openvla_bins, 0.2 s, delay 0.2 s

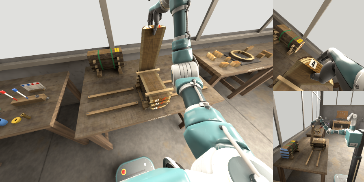R 90 -365 536, -5 49 87, -34 -82 45, 28, tips 19 10 125, 22 54 124, 6 53 122, -10 43 56, -22 41 51. Base. Head -15 50. Camera 646, 0 -64 -77

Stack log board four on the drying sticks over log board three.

137 155 113 154 124 132 35 128 128 128 128 128 128 128 128 128 128 128 128 128 128 128 128 128 128 128 128
